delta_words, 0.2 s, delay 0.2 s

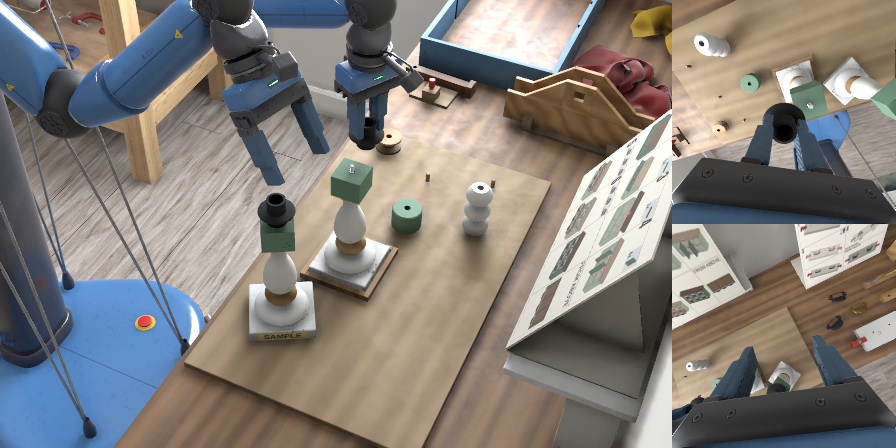R -48 812 941, 39 85 -36, -68 0 -74, 74. L 54 965 1206, 0 100 0, -83 0 -56, 29. Base. Camera 1267, 0 70 71, 100 -1 0

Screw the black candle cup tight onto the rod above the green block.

R right 0 L left 19 down 3 near 32 close 29 B500500500
